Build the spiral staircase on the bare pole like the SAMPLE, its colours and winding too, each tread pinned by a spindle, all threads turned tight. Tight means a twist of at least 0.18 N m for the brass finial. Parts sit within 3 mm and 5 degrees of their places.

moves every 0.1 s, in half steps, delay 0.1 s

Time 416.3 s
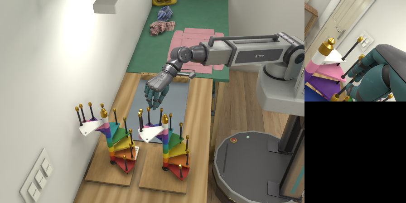C542 R491705478474591468440458431011t515535622i524560622m506560623r491532578l481533570e541677526

R507478513
R504484507
R501494504
hold
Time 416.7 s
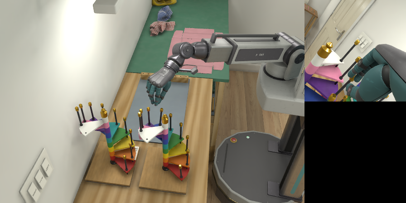C542 R493701480473591468440458432011t515535622i524560622m506560623r491532578l481533570e542674528

hold
R496488499505500497500
R490472492510500491500
R473456473517500486500
R455448455523500483500
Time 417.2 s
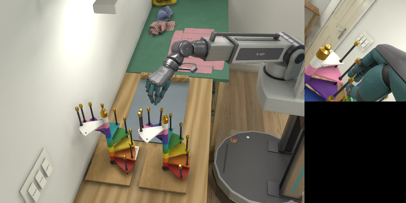C542 R492699479476593471439463430011t515535622i524560622m506560623r491532578l481533570e540669526

R444446441526500480500
R445454437526500478500
R450468442522500479500
R458486450518500481500
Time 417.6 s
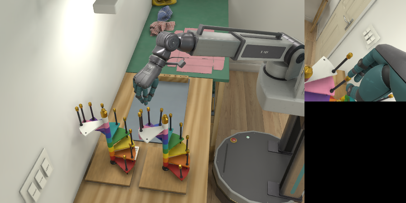C542 R482688468491599489435486425011t515535622i524560622m506560623r491532578l481533570e523651508

R474504467514500489500
R492518483507500494500
R502516489
R505506487
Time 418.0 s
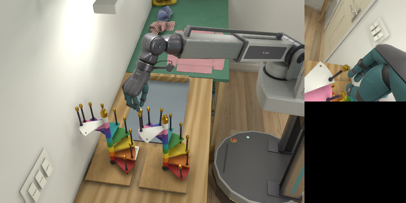C542 R477689460501600500435500424011t515535622i524560622m506560623r491532578l481533570e512647496

R505502485
R503500487
hold
hold
